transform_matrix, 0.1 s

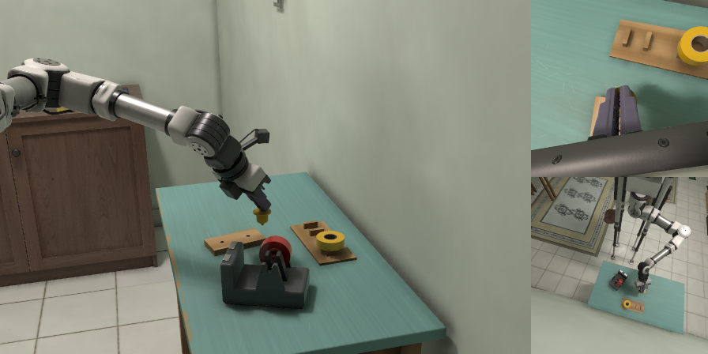R 760 197 94, 53 27 -80, 45 -89 0, 4. Camera 433 -993 608, 25 90 -35, 96 -28 -3
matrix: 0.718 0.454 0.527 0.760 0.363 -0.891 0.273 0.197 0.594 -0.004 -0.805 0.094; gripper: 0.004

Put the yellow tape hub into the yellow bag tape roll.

matrix: 0.768 0.301 0.565 0.783 0.240 -0.954 0.182 0.177 0.594 -0.004 -0.805 0.101; gripper: 0.000
